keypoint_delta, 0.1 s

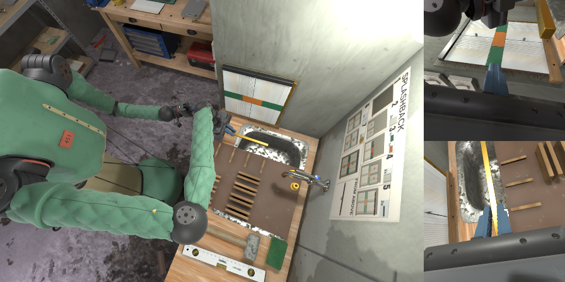R 15 904 402, 64 73 -24, -38 2 -93, 11. L -142 858 538, 98 -17 5, 16 97 18, 0. Base. Camera 1053, -10 93 37, 99 10 0

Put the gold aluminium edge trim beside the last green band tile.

R490467513482514511490517531 L500500500500500500500500500 B500500500
